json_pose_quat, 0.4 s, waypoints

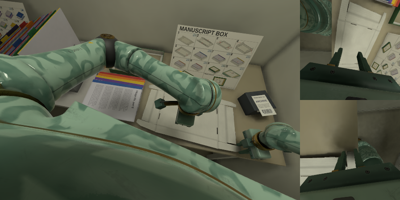R 326 -341 837, -8 -1 -100, -93 -35 8, 24. L 297 -12 1023, 18 2 -98, 97 16 19, 46. Base. Camera 89 25 1477, 41 18 -89, 41 -91 0
{"right": {"position": [0.326, -0.341, 0.837], "rotation": [0.030, 0.820, -0.571, -0.030], "gripper": 0.024}, "left": {"position": [0.297, -0.012, 1.023], "rotation": [0.063, 0.645, 0.758, 0.069], "gripper": 0.046}, "base": [0.000, 0.000, 0.000]}

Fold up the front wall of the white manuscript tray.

{"right": {"position": [0.345, -0.338, 0.907], "rotation": [0.120, 0.808, -0.562, -0.128], "gripper": 0.014}}
